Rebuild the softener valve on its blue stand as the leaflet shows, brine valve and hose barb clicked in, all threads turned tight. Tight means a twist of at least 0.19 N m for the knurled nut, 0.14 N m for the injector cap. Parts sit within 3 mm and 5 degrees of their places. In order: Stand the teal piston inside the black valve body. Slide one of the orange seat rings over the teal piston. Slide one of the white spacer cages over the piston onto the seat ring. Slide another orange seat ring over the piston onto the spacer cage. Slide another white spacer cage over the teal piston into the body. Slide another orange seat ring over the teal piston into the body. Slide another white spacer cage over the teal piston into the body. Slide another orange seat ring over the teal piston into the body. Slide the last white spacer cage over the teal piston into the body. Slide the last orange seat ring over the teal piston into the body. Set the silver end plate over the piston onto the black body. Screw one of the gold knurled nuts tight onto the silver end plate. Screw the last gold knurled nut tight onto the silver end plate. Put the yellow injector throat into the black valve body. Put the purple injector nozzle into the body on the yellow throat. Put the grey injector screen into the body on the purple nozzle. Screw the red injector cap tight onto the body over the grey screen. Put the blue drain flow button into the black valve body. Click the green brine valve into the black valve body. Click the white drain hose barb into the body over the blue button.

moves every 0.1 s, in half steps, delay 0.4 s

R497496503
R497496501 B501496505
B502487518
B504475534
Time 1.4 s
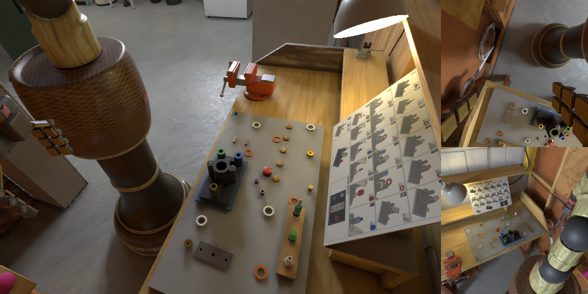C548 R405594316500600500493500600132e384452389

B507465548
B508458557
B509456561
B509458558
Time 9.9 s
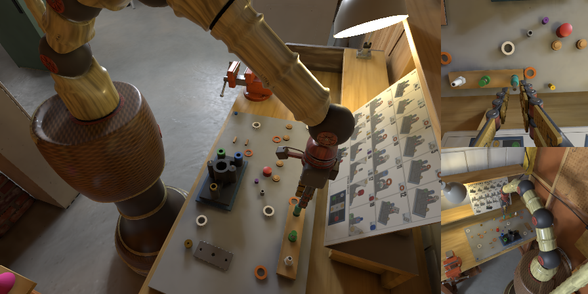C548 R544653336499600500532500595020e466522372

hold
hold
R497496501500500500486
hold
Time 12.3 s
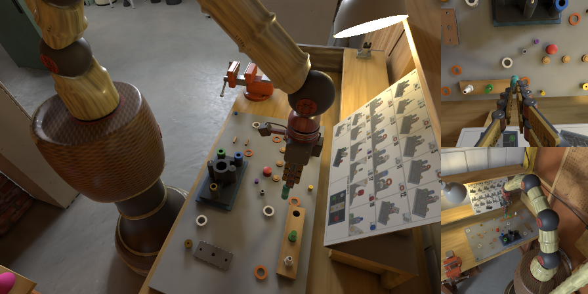C548 R534638342500600500533500595007e454504378

R409480555
R409488555
R414500553
R426512547
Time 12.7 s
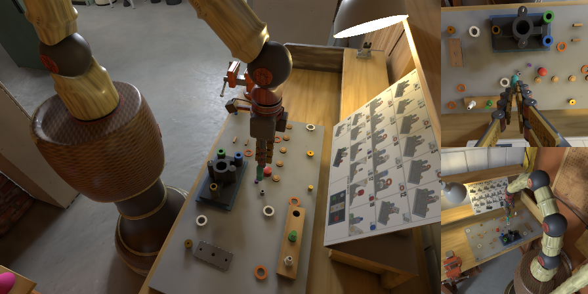C548 R514628354501600500532500595007e440491386

R444522535
R463524521
R480514511
R494502504
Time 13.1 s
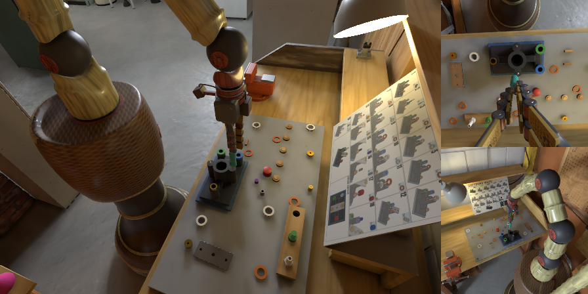C548 R495626366501600500532500595007e426482393

hold
hold
R498514499
R501532498
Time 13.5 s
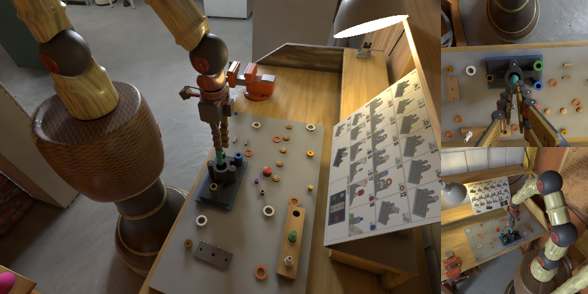C548 R487631371500600500532500595007e424482395

R501544498
R500544500
R497544501
R497540503
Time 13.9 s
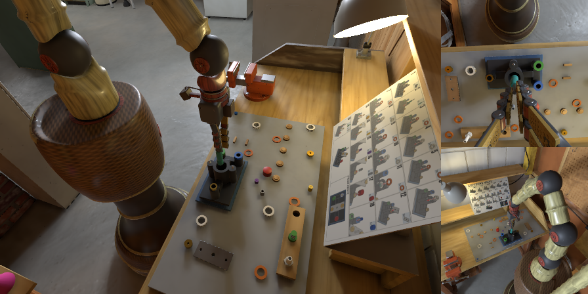C548 R487632371500600500532500595007e425482394

R495534502
R497526501
R497514501
hold
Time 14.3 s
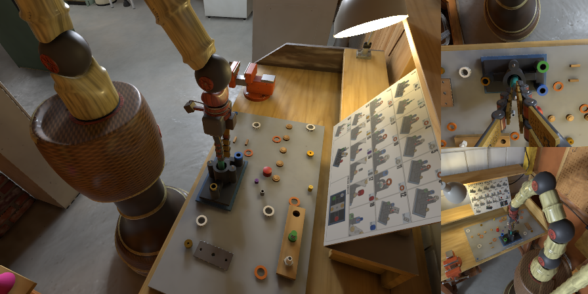C548 R487643370499600500532500595007e432488391

hold
hold
hold
hold
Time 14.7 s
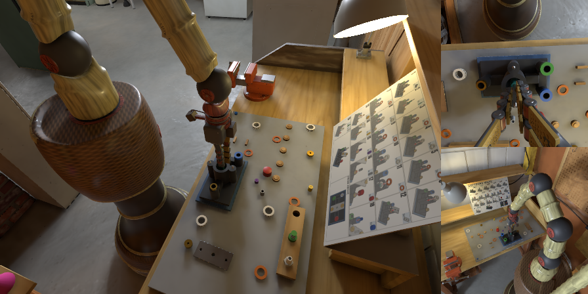C548 R487649370500600500532500595007e436492390

R498500499
R498502499
R497502501
R497502501
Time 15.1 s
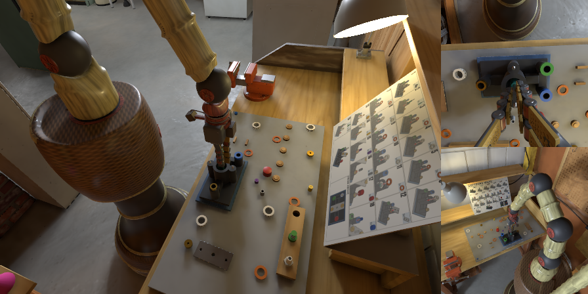C548 R487649370500600500532500595007e435492390

hold
hold
R497496501
hold
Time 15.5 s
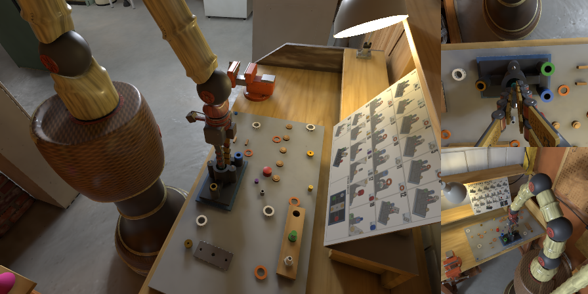C548 R487650370500600500532500595007e436492390

R497496501500500500513
hold
hold
hold
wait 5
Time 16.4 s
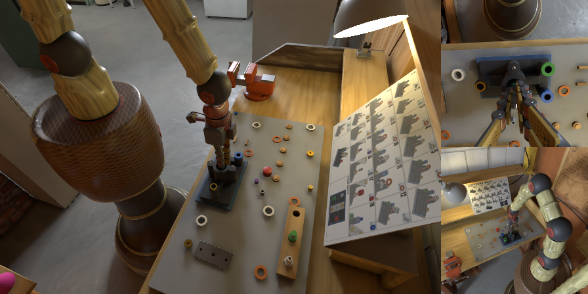C548 R487651370500600500532500595007e436492390

hold
R497482501500500500524
R497466501
R499456497
R500458489
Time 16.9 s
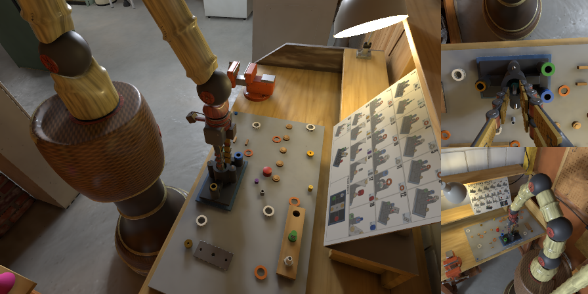C548 R487651370500600500532500595020e436492390

R508470466
R516484442
R523502421500500500500
R529514406
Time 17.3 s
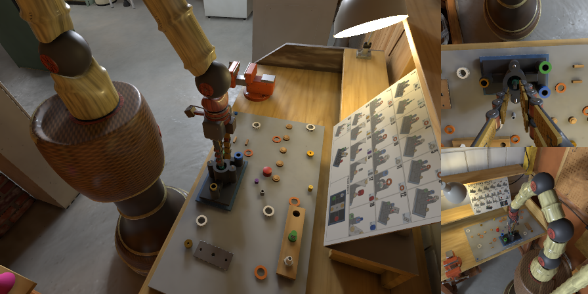C548 R487644370500600500532500595022e433489391

R532522400
R529526401
R528530403
R527532405
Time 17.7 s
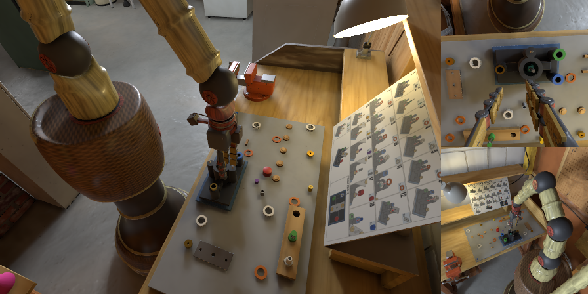C548 R492642356500600501532499595044e434490385

R527536405
R527538405
R529540406
R529542408
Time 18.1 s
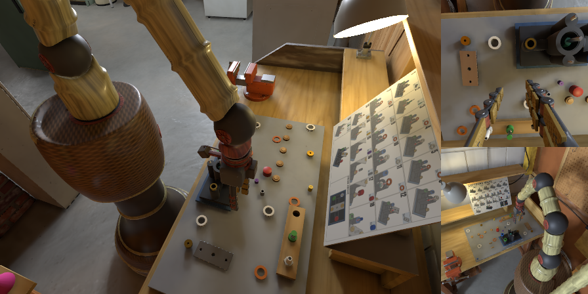C548 R499649334499600501532499595044e441500372

R526542413
R523540421
R518532438
R512524457
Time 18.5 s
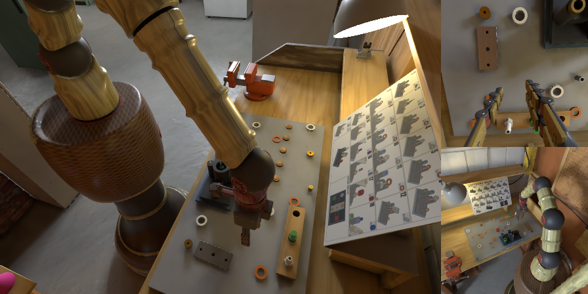C548 R506658313499600501533499595044e448513359

R506510481
R500500496
hold
hold
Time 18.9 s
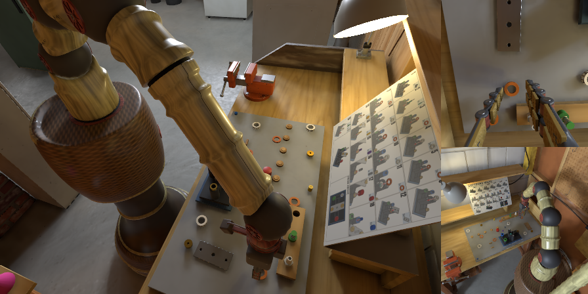C548 R511667297499600501532499595044e452527349

R498516504
R500532504
R500534504
R500522500
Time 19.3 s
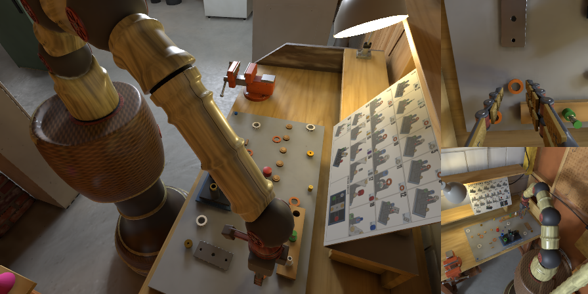C548 R512668295500600500532500595044e453529347

R497510503
hold
hold
R497502503500500500490
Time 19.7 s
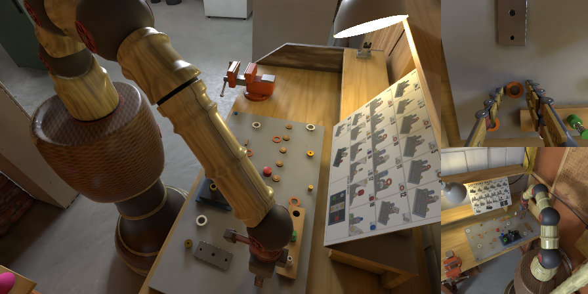C548 R513674296500600500532500595044e454533346

R497502503500500500490
R497502503500500500490
hold
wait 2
R495502502500500500490
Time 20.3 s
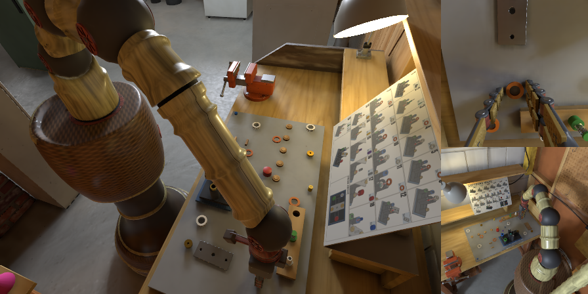C548 R513675296500600500532500595044e454534346

hold
hold
R495502502500500500494
hold
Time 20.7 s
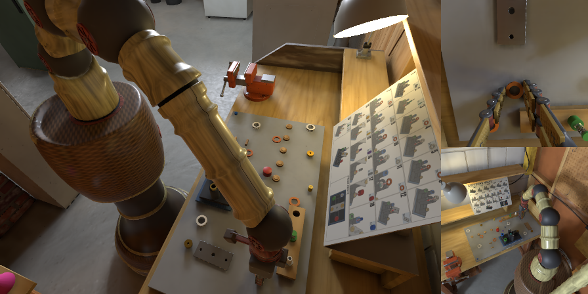C548 R513675296500600500532500595034e454534346

hold
hold
hold
hold
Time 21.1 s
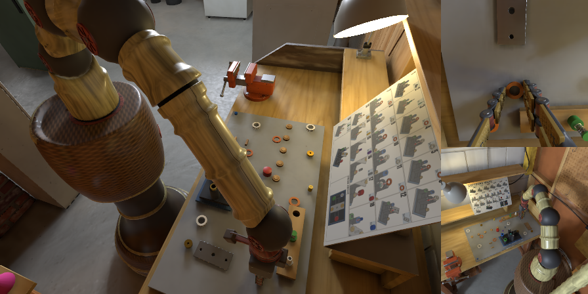C548 R513675296500600500532500595034e454534346

hold
R494484504
R492464508
R492444518
R487434536
R480432557
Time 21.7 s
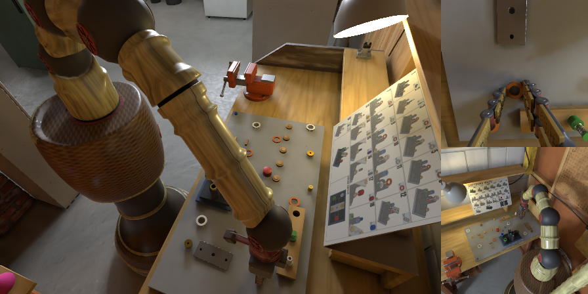C548 R512675296500600500532500595033e454534346

R475434570
R473442580
R470448585
R468454591
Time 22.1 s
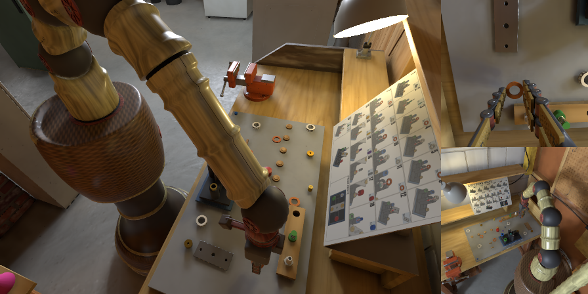C548 R510664301501600499533500595033e451525350

R468458591
R467464592
R466466594
R465470596
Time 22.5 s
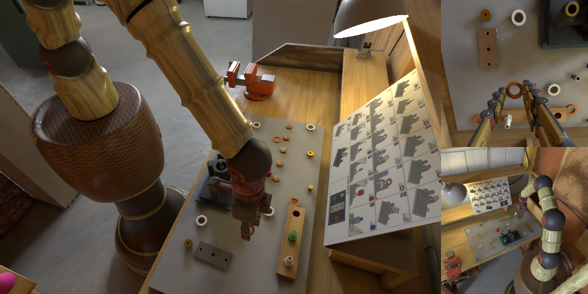C548 R505653317501600499532501595033e446509361

R467472597
R466478599
R465482596
R469490589
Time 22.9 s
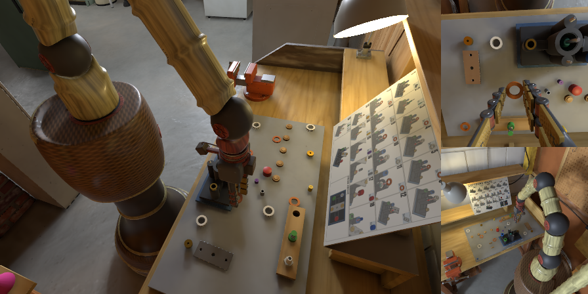C548 R497645339501600499532501595033e439498374

R473496578
R477506558
R487512536
R493508517
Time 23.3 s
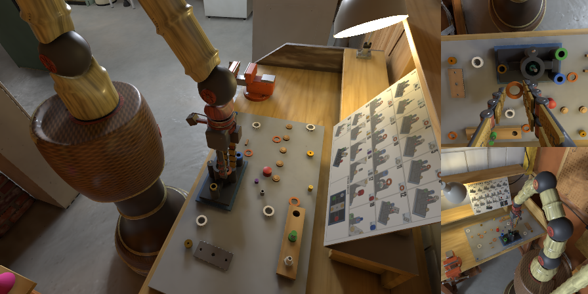C548 R491641357500600499533501595033e433490386

hold
hold
R497512501
R497526501
